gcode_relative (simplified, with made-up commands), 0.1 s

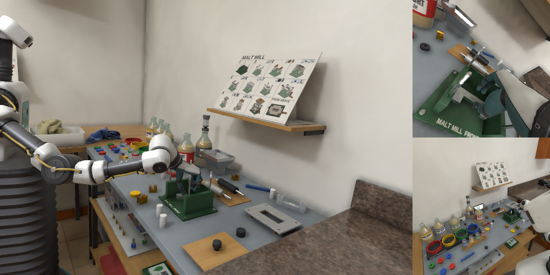R 691 -347 63, 13 3 -99, 96 26 14, 27, tips 15 26 125, 24 68 125, 6 68 125, -10 40 66, -21 39 60. Base. Camera 411 -1214 471, 35 91 -22, 94 -34 8

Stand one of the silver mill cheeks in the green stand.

G91 G1 X1.2 Y-0.2 Z-8.0
